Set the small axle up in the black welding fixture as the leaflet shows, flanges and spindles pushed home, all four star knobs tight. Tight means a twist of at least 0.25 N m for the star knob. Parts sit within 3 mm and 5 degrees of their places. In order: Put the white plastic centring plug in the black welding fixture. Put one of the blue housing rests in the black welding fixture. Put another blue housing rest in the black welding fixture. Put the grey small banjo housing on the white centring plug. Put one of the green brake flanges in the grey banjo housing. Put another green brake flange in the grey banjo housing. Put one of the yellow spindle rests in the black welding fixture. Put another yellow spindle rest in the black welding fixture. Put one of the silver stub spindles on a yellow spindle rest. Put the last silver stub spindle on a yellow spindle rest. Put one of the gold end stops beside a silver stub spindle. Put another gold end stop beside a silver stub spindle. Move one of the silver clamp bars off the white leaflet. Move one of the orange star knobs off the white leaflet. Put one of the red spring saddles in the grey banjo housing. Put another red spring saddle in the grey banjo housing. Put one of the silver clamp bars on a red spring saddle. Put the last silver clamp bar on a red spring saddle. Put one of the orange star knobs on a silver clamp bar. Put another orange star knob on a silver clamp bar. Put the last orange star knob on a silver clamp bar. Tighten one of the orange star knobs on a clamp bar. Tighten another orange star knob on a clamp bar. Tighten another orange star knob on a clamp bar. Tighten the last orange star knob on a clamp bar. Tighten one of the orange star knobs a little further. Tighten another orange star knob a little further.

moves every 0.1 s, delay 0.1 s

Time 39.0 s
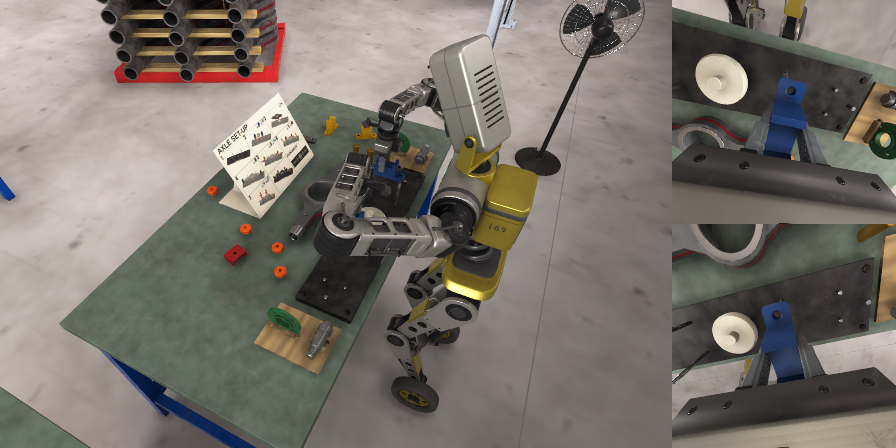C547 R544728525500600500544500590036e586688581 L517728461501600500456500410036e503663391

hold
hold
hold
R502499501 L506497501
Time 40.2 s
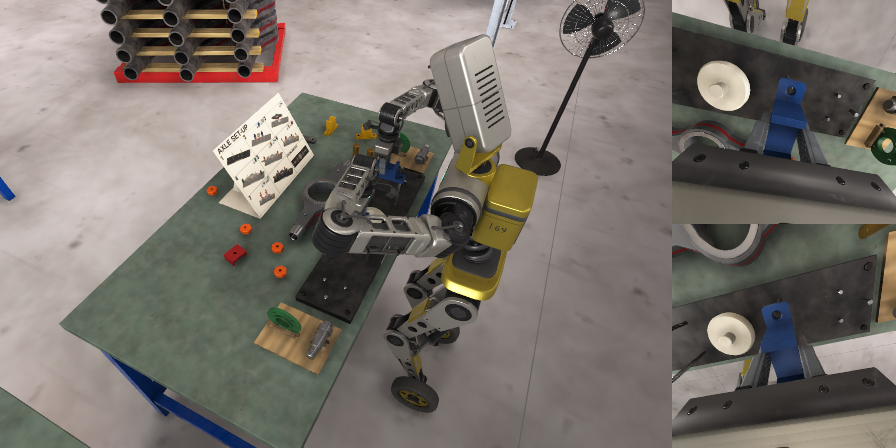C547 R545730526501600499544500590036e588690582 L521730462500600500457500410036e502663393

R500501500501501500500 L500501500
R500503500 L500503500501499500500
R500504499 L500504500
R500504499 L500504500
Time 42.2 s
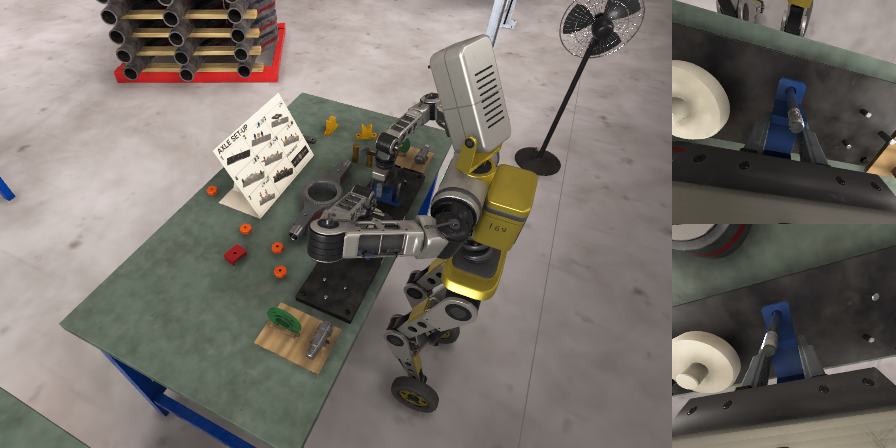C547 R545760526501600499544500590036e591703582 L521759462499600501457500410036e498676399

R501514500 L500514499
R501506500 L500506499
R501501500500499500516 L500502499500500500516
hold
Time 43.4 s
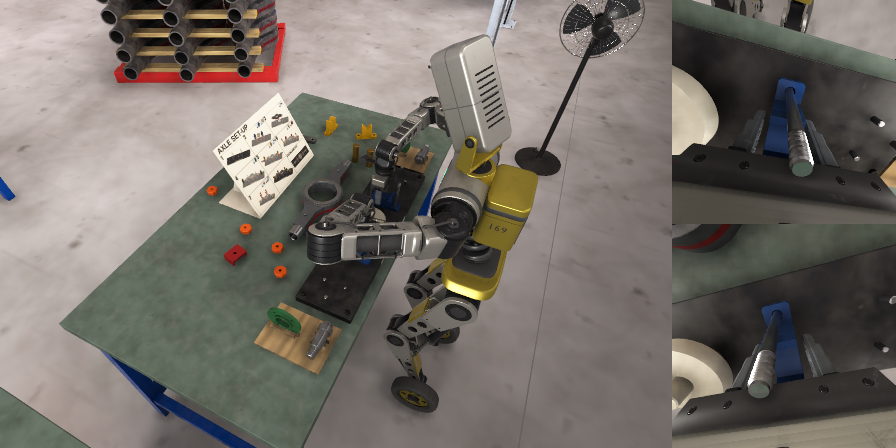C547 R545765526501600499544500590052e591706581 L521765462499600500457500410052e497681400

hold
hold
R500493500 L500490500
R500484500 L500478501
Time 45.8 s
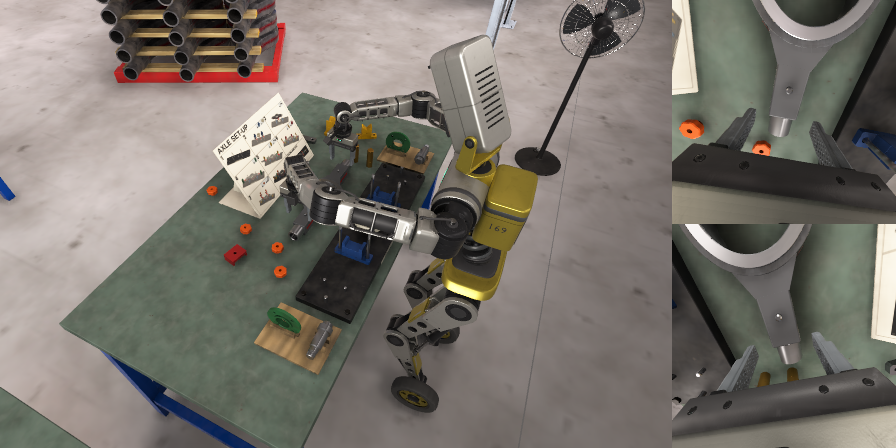C547 R509759572500600500411500545076e581699578 L472758495501600499590499456076e498682432

L500501499500500500500
hold
R500501500 L501501500
R500507500 L501507500
R501514499 L501515500
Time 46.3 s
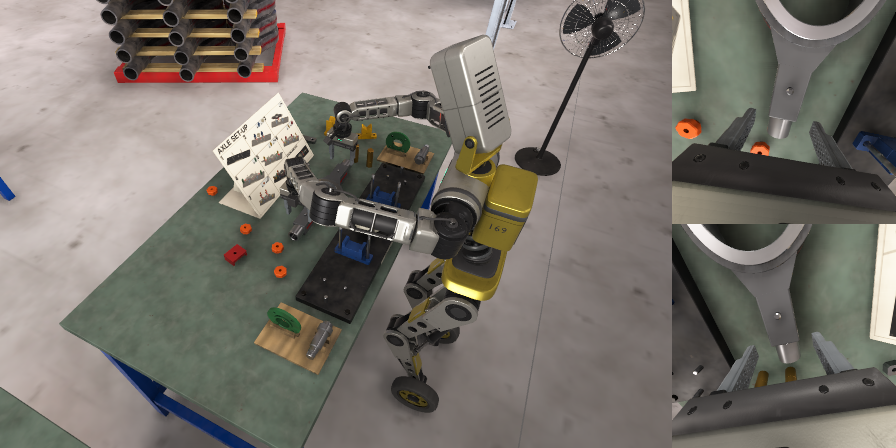C547 R509759572500600500410500544076e580698577 L472759495500600500590500457076e498682431

R501520499 L500521500
R500524499 L500524500
R500525500 L500524500
R500524500 L500523501
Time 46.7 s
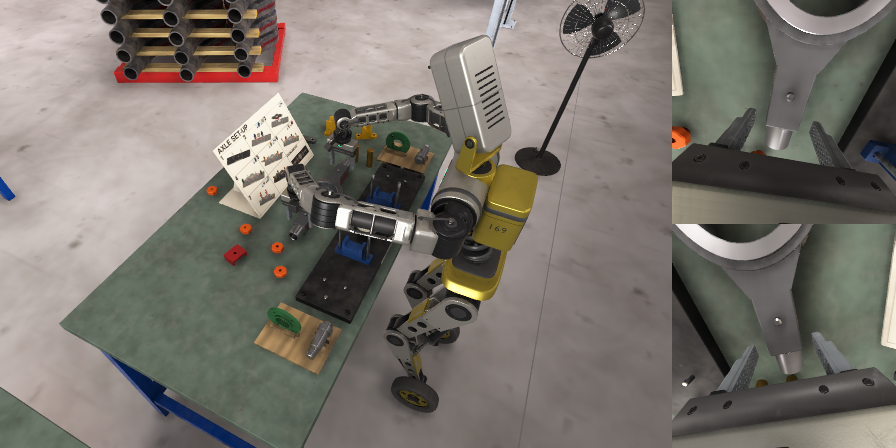C547 R509767572500600500410500544076e580702577 L472767495500600500590499457076e498687433

R500519500 L500519500
R501513500 L500514500
R500506500 L500507500
R500502500
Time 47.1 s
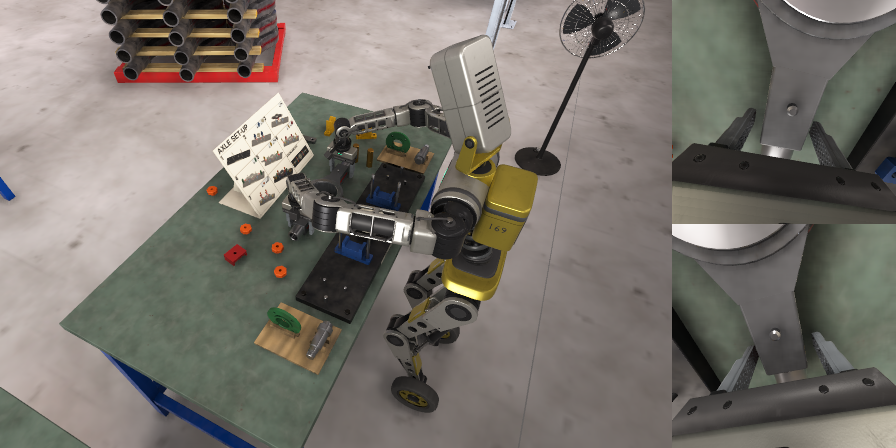C547 R509775572500600500410500544076e580706575 L472776495500600500590499456076e498692434

hold
R500500500500499500460 L500500500500500500460
R500500500500499500460 L500500500500500500460
R500500500500500500460 L500500500500500500460
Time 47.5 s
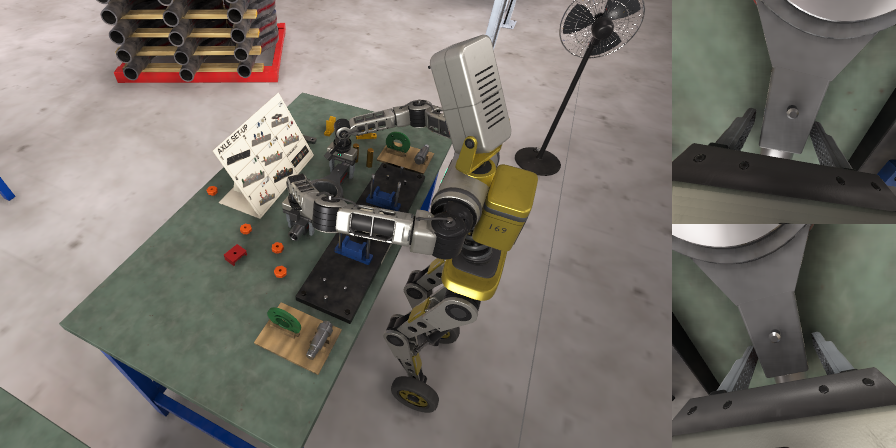C547 R509776572500600500410500544065e579706575 L472776495500600500590500456071e498693434

R500500500500500500490 L501500500500500500460
R500500500500500500490 L501500500500500500490
R500500500500500500490 L501500500500500500490
L501500500500500500490
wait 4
R500493500 L500493500
R500484500 L501484500
R501470500e500493503 L501470499e499479496
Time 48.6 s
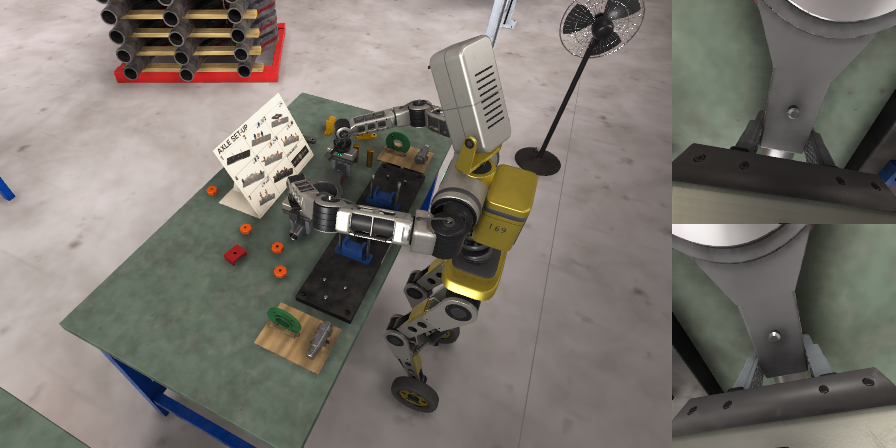C547 R509776572500600500410500543048e580706575 L472776495500600500590500456048e498692434

R501457499e503480506 L500458499
R503450497e504472508 L502450497
R505451495 L505451495
R508454493 L508455492
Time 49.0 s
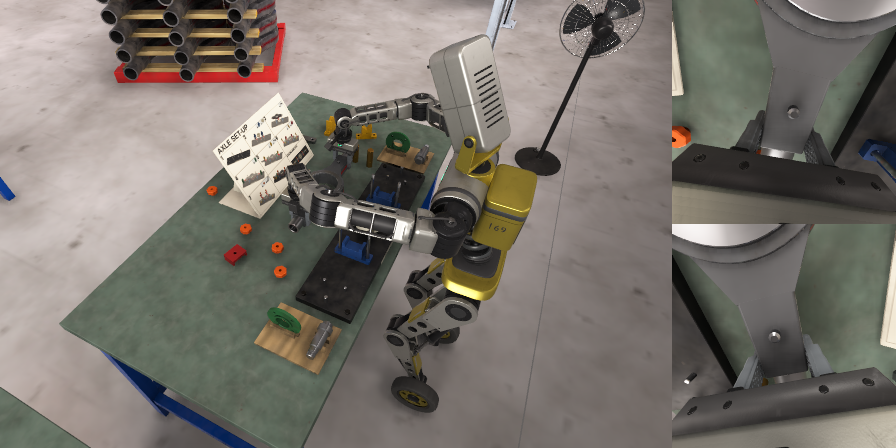C547 R510762571500600500410500543048e581699578 L473762495500600500590499456048e498683431

R511458490 L511459489
R515462485 L515462485
R520466482 L520466481
R525472478 L524472478
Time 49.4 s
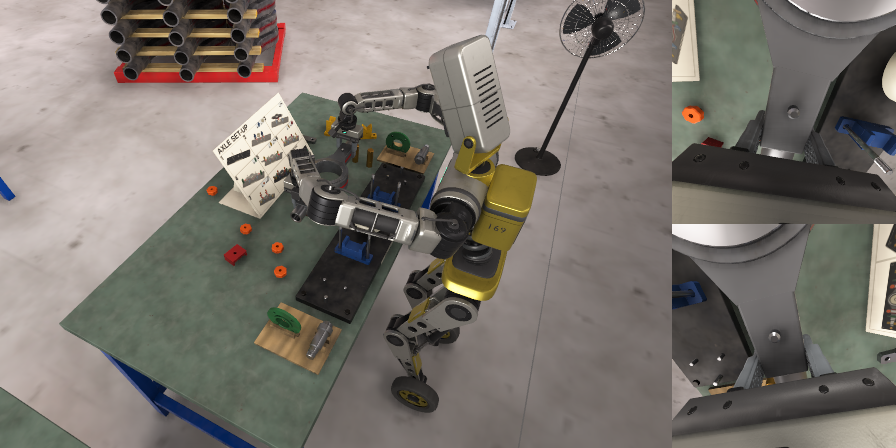C547 R515744566500600500410500543048e587691581 L478744489500600500590500457048e498671420

R527478475 L527478475
R528482474 L528482473e504485472
R529483473 L529484473e505486472
R529484473 L529485473e506489473
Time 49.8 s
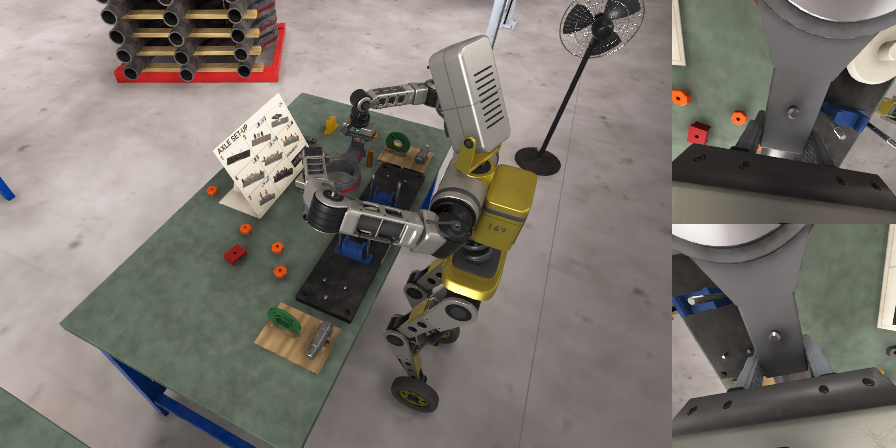C547 R525737557500600500410500543048e592690584 L488738480500600500590500457048e499666410

R529485473 L529485473e507490473
R529485473 L529485473e508491474
R529487473 L529487473e509493474
R529493473 L529493472e509497475
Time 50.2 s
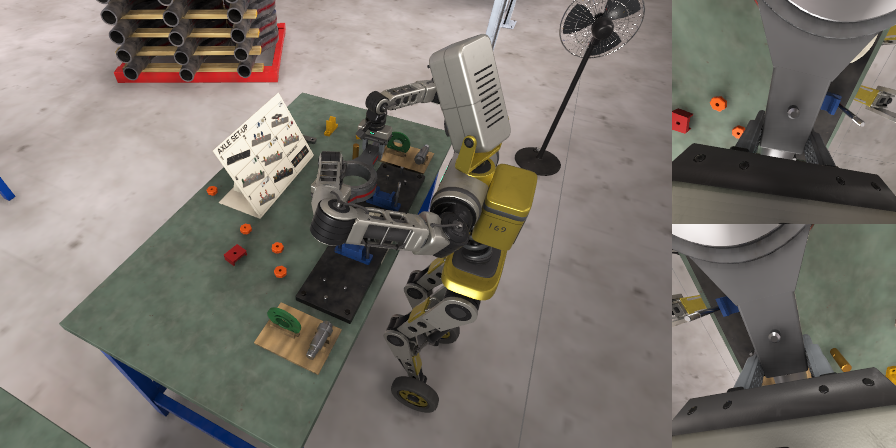C547 R538732545500600500410500543048e597688585 L501733469500600500590500457048e502661398

R527500474 L528501474e507501477
R523513478 L523514478e504505484
R517525484 L517525484
R509531491 L509530491
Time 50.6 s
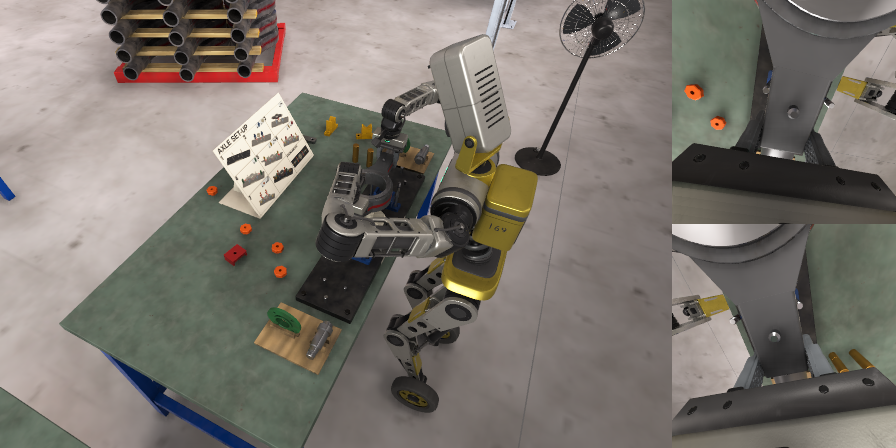C547 R549735535500600501410500543048e599688586 L512735458500600500590500457048e505662388

R504531496 L504530496
R502524498 L502524498
R501516499 L501515499
R501506499 L500505500
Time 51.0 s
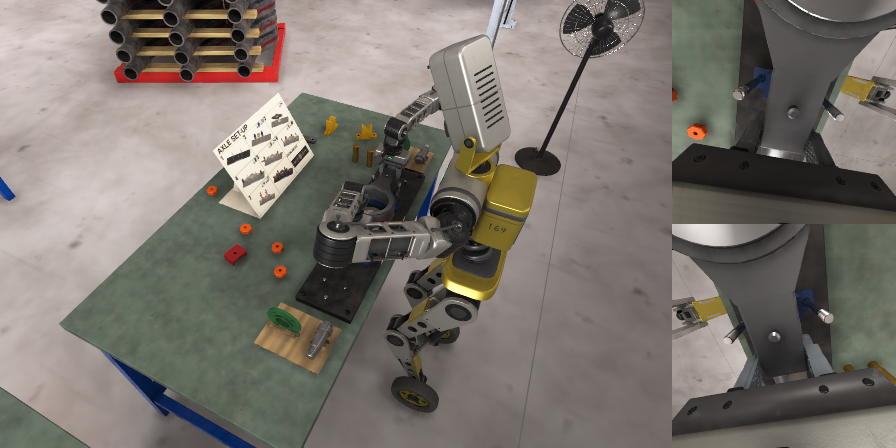C547 R552749532500600500410500543048e600695586 L515749456500600500590500457048e502668389

L501499500
hold
hold
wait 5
R500497499 L500497500
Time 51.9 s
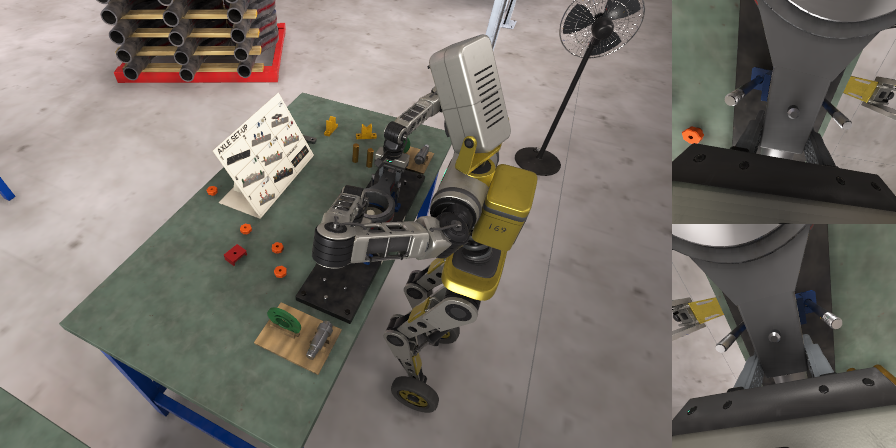C547 R552752532500600500410500543048e600696586 L515752456500600500590500456048e502670390

R500499499 L500499500
R500500499 L499501500
R500500500 L500501500500501500500
R501501500 L500501500
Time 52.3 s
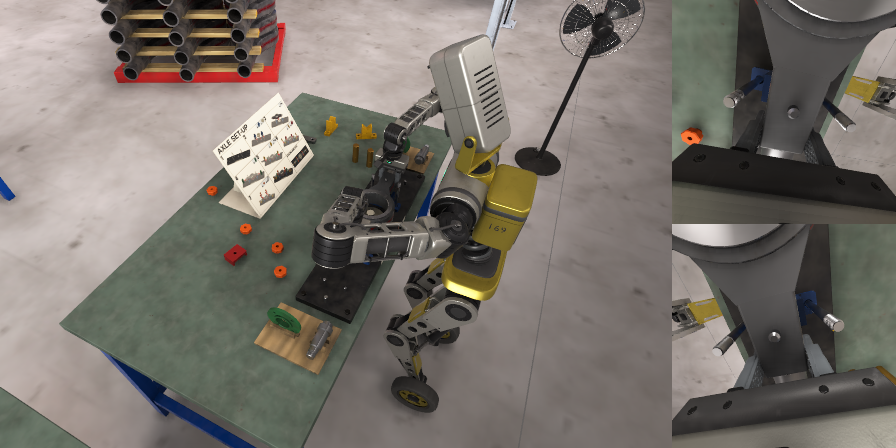C547 R551753532500600500410500544048e600697586 L514753456500600500590500456048e501670390

R501501499 L501501500
R501501499 L501501500e500499505
R500500499 L501501500e500499505
R500500499 L501501500e500501504
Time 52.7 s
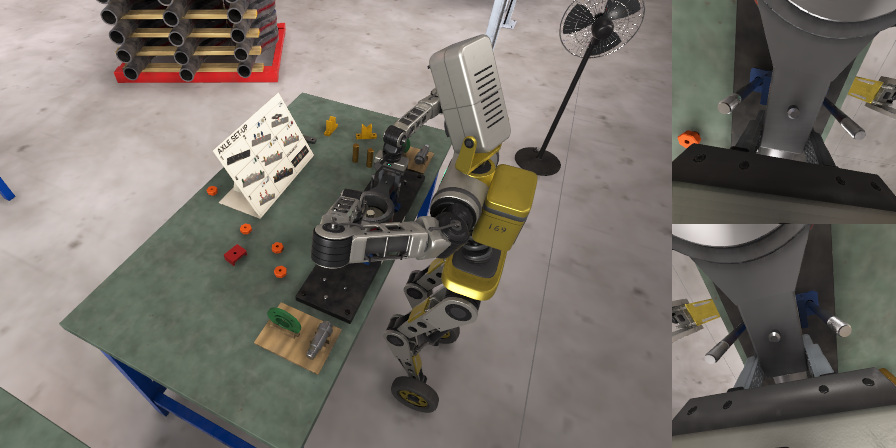C547 R552756532501600500410500544048e600698585 L514756456500600500590499456048e501671391

R500500499 L501500500e500501504
L501498500e500500502
L501496500e501498502
hold
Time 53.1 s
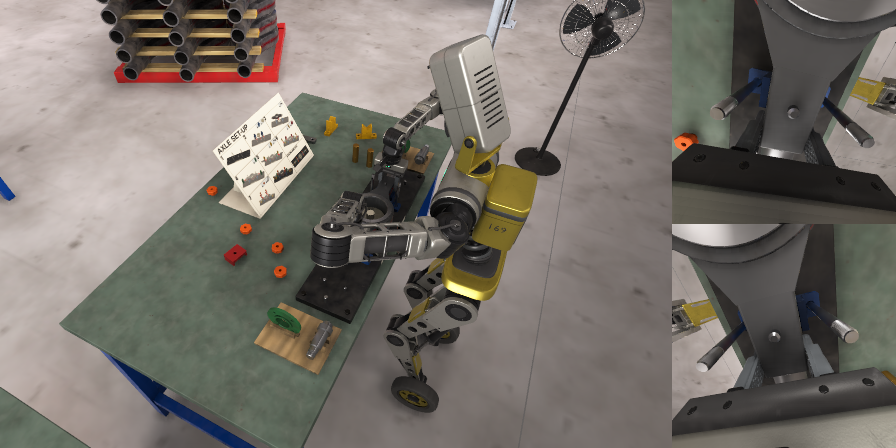C547 R551758532501600500410500544048e600699585 L514758456500600500590499456048e500672392

hold
R501498499 L501498500
R501501499 L501501500
R501500499 L501500500
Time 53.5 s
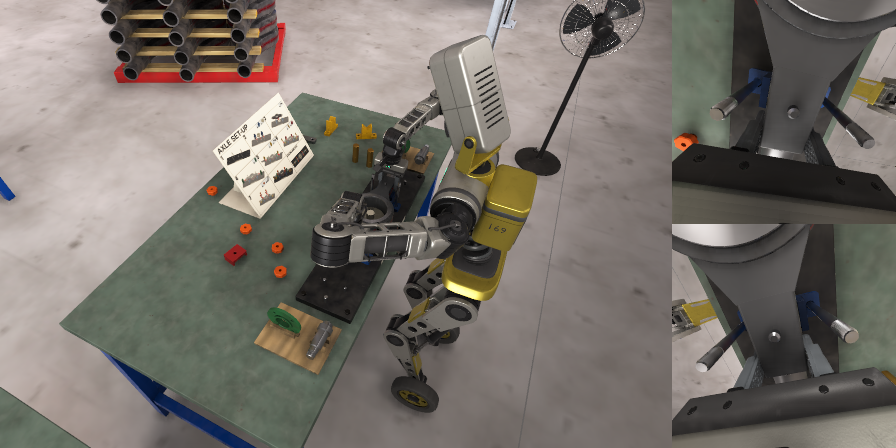C547 R551758532500600500410500544048e600699585 L514758456500600500590500456048e500672392

R500502499500500500515 L501502500500500500515
hold
hold
hold
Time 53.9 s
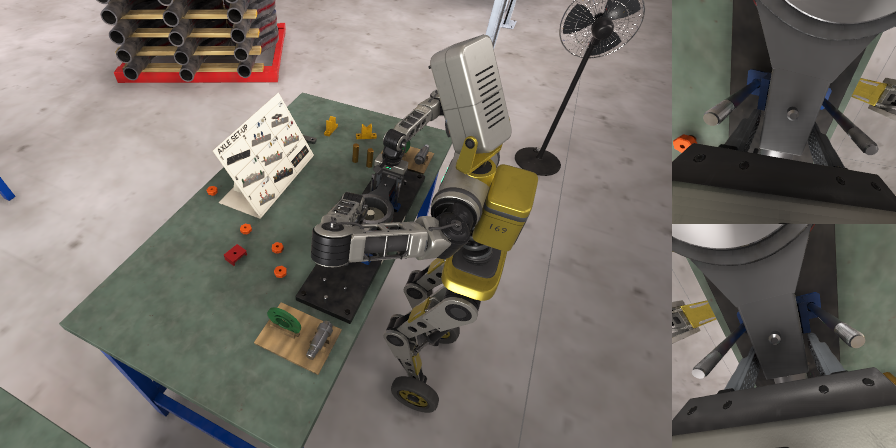C547 R551759532500600500410500544063e600700585 L514759456500600500590500456063e500673393

hold
R501500501 L500500499
Re501496501
hold
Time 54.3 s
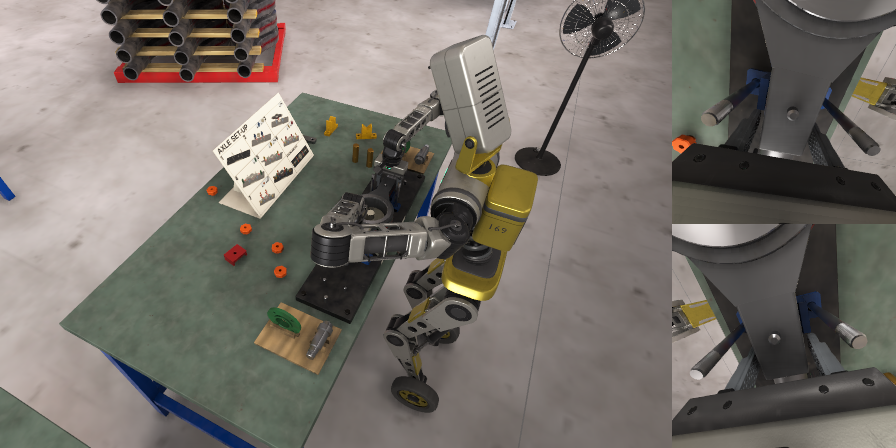C547 R552759532500600500410500544063e600700585 L514759456500600500590500456063e500673393

hold
R500489500 L500489500
R500477501 L500477499500499500500
R501467505500504501500 L497467495500495500500
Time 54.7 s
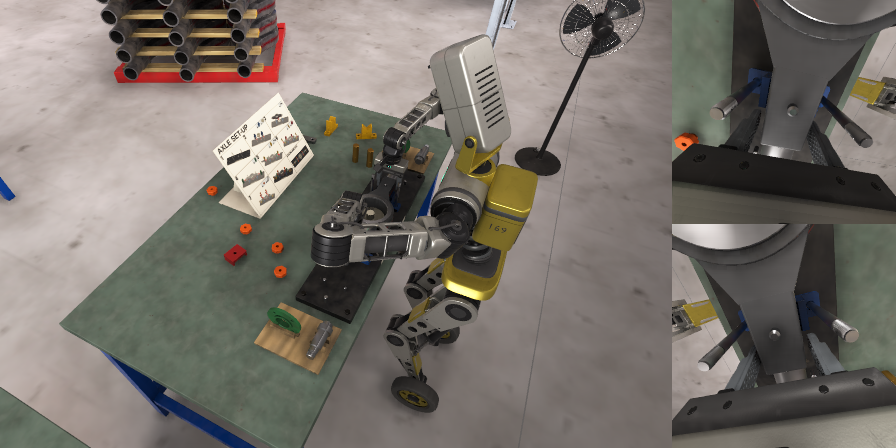C547 R552756532500600500410500544063e600698585 L514756456500600500590500456063e500672392

R503463513500510500500 L491463489500490500500
R508473529500519500500 L481473477500482500500
R511487543500527500475 L473487466500474500475
R512495549500530500500 L469496461499470500500
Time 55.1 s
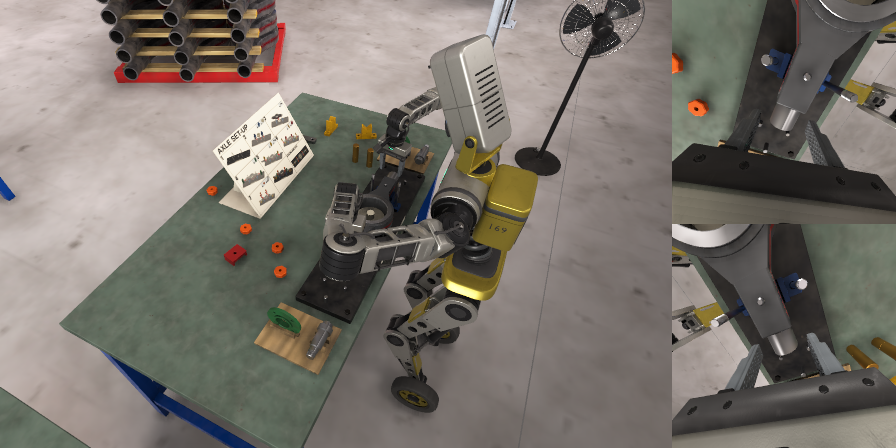C547 R554743542499600500422500562062e607692587 L508743448500600500597500476062e506668381

R512499551500530499500 L467499460499470500500
R512500551500530499500 L466500459499470500500
R512500550501529500500 L467500459499470500500
R512500550501529500500 L468500459500470501500e519521477
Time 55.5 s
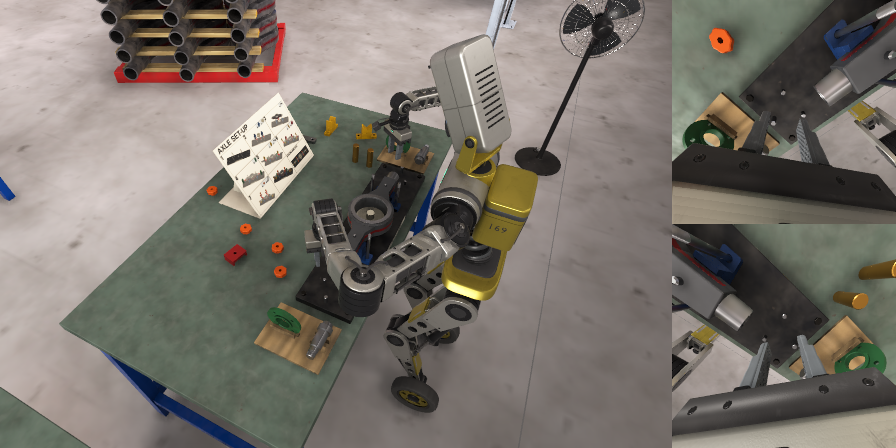C547 R560743567500600500463500593038e629690587 L492743428501600500596499527038e518677361

R511499550501530500500 L467500459500470501500
R511499550501530500500 L467500459499470500500
R512499550500529500500 L467499460499470500500
R512500550500529500500 L468500461499470500500
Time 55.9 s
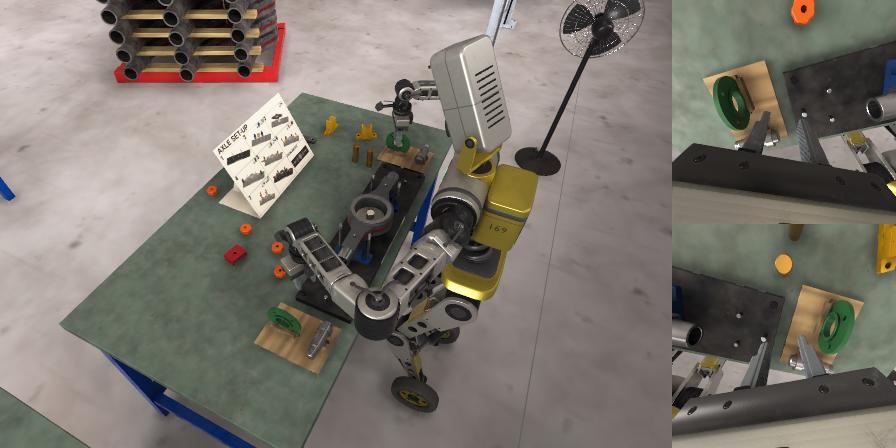C547 R564742586500600500502500600038e635690586 L480742412501600500577499563038e523682356

R512500547501528500500 L469500462499472501500
R509500538501523500500 L475499469499477501500
R506499527501516500500 L483499478500484500500
R503499514500508500500 L491500489500492500500
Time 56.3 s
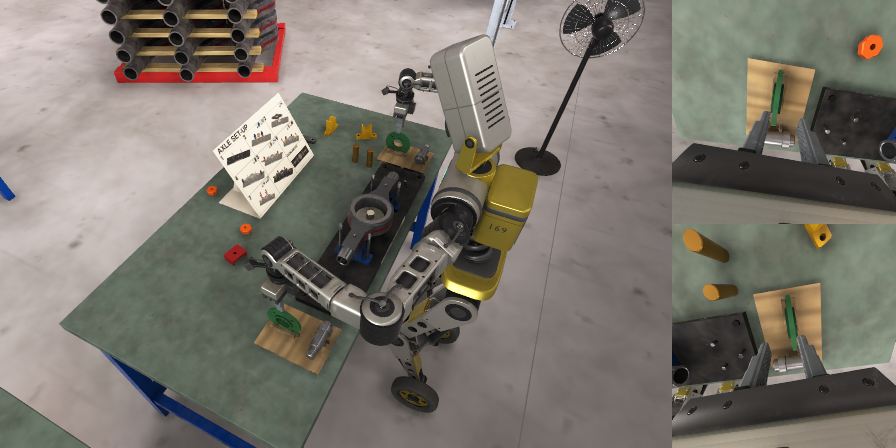C547 R568742605500600500540500592038e638689585 L468742397500600500548500588038e526684354

R501500504
hold
R500500500
hold
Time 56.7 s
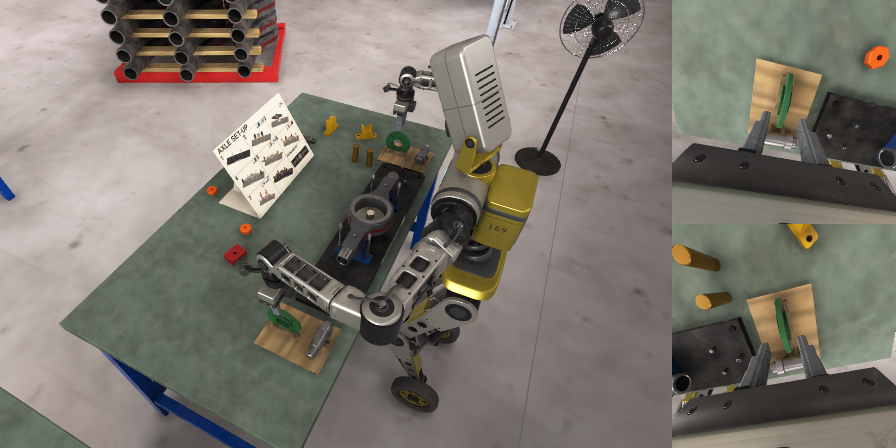C547 R569742607500600500544500590038e638690585 L467742395500600500544500590038e525684354

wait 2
R499500501
L499500500
hold
L500500500
hold
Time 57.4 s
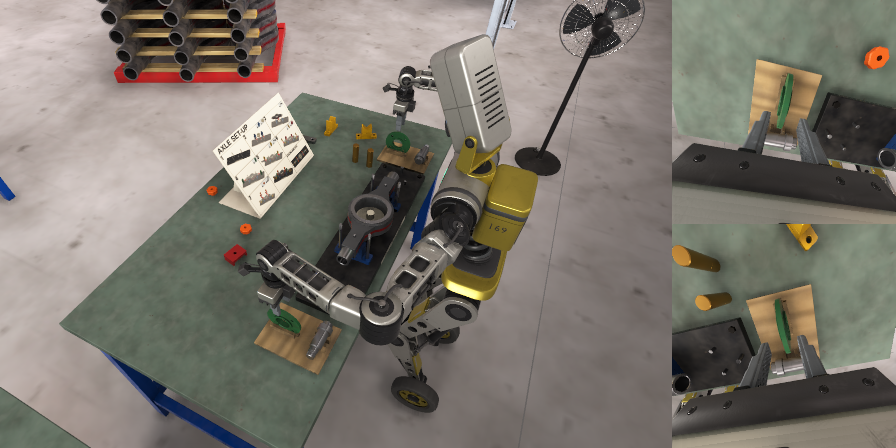C547 R569742607500600500543500590038e637690586 L467742395500600500544500590038e525684354

R500503499 L500503500500499500500
R500510499 L500510500
R501517499 L500517500
R501521500 L500521500
R501520500 L500520500500500501500
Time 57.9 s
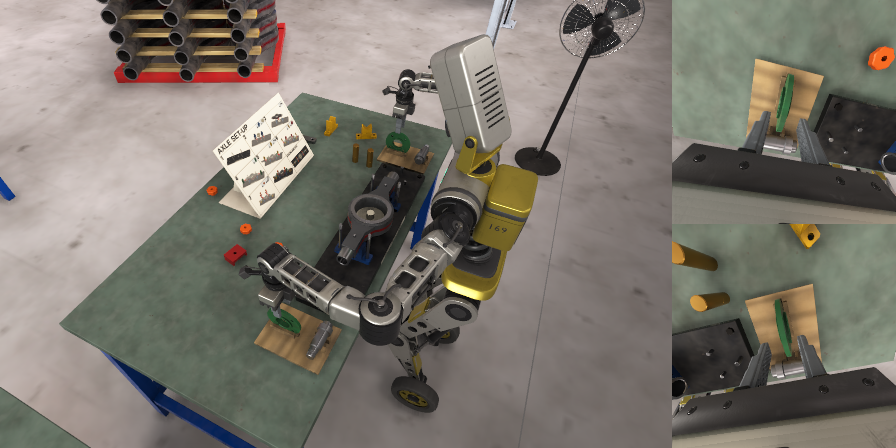C547 R569746607500600500543500590038e638690585 L467746395500600500543500590038e525684354

R500516499 L500516500
R500510500501500500500 L500510500
R500504500
hold
